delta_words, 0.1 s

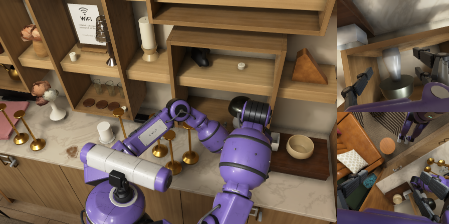R 188 871 589, 0 100 0, -49 0 87, 128. L 260 1260 1078, 25 35 91, -96 0 26, 113. Camera 2422, -6 71 70, 100 8 0

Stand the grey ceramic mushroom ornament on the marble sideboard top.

R right 0 L right 16 down 3 away 34 tipaway 0
